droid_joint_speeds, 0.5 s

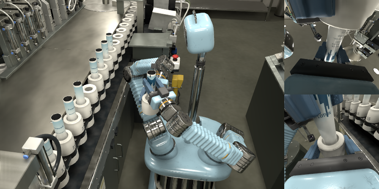R joints -23 -49 31 120 -48 71 -129, 227 -215 1002, 93 -19 -31, -20 -98 0, 75. L joints -12 64 97 72 16 54 -58, 217 -218 1105, -79 -56 25, 58 -81 0, 36. Torso joints 241. Camera 1021 -131 1650, -79 -12 -61, -15 99 0

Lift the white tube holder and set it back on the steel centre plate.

[0.00, 0.00, 0.00, 0.01, 0.00, 0.00, 0.00, 0.31, -0.02, -0.01, -0.01, -0.03, 0.00, 0.01, 0.01, 0.38, 0.000]
